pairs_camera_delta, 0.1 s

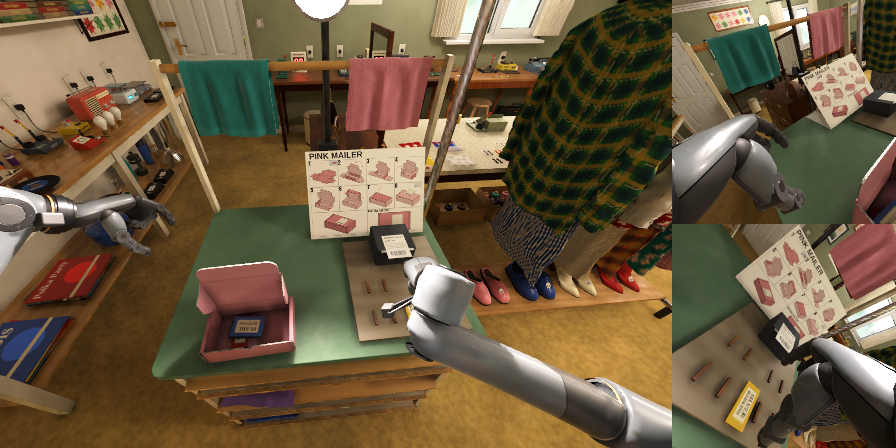R 192 158 584, 28 66 70, -5 -72 69, 62, tips 17 -7 124, 28 99 125, 6 44 75, -13 40 67. L -386 22 535, 36 63 68, -17 77 -62, 40, tips 17 -7 124, 27 -85 125, 6 -44 75, -13 -40 67. Base. Head -6 43. Camera 1454, 0 -73 -68

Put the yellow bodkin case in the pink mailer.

R: position x=+17 y=-4 z=+3 rotation rx=+0.0 ry=+4.7 rz=+3.6 grip=-1 thumb thumb_x=+0 thumb_y=+0 thumb_z=+0 index index_x=+0 index_y=-1 index_z=+0 middle middle_x=+0 middle_y=+0 middle_z=+0 ring ring_x=+0 ring_y=+0 ring_z=+0 | L: position x=+0 y=+0 z=+0 grip=-1 thumb thumb_x=+1 thumb_y=+0 thumb_z=+0 index index_x=+0 index_y=-1 index_z=+0 middle middle_x=+0 middle_y=+0 middle_z=+0 ring ring_x=+0 ring_y=+0 ring_z=+0 | base forward=+0 left=+0 turn_left=+0.0 | head pan=+0.1 tilt=+0.0
